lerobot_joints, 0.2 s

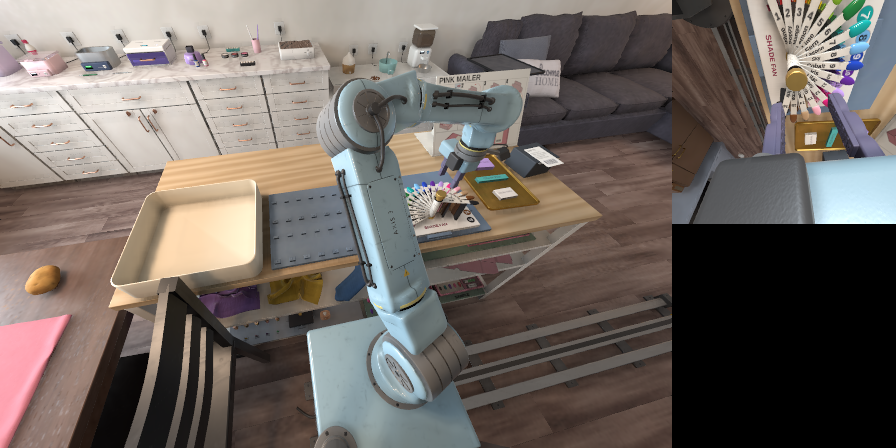R joints -22 45 -90 108 19 92 155, 419 -239 188, 0 0 -100, 99 12 0, 44. Torso joints 427. Camera 14 169 608, 61 -13 -78, -20 -98 0
{"j1.pos": -22.4, "j2.pos": 44.8, "j3.pos": -90.1, "j4.pos": 108.3, "j5.pos": 19.0, "j6.pos": 92.4, "j7.pos": 155.0, "grip.pos": 61, "t1.pos": 427.1}

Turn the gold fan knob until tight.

{"j1.pos": -23.0, "j2.pos": 43.8, "j3.pos": -94.0, "j4.pos": 103.9, "j5.pos": 13.6, "j6.pos": 99.7, "j7.pos": 153.2, "grip.pos": 61, "t1.pos": 427.2}
